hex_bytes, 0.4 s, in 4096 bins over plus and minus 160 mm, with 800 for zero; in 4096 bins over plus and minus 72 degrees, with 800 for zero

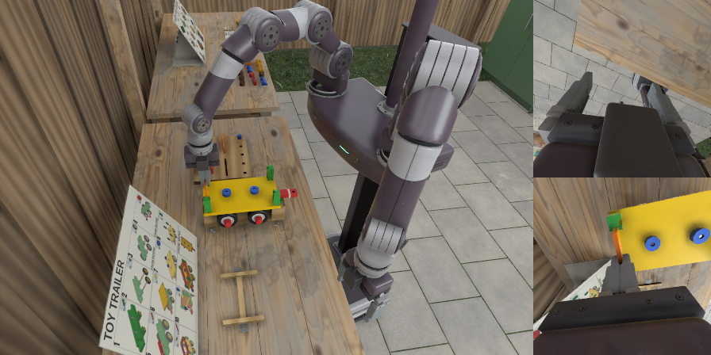R -167 743 766, 0 100 1, 99 0 17, 5. L 220 712 378, 0 100 0, -41 0 91, 94. Base. Camera 1693, 2 69 72, 100 -3 0

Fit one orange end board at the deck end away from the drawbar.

7FE7FC9BF800800800FFC800800800800800800000800800800
